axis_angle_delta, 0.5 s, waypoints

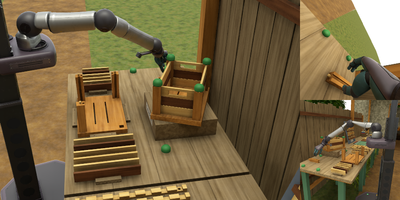R 748 0 104, 34 -6 -94, 37 93 8, 49, tips 15 15 124, 24 79 125, 7 79 125, -10 40 66, -21 39 60. Base. Camera -93 -1647 977, 36 78 -51, 91 -42 1

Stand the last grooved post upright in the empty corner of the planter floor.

position: 0.5 0.2 -7.0; rotation: -0.66 -0.38 0.65 8.8; gripper: 4.9; thumb: 0.0 -0.1 0.0; index: 0.0 0.0 0.0; middle: 0.0 0.0 0.0; ring: 0.0 0.0 0.0; little: 0.0 0.0 0.0
base: 0.0 0.0 0.0
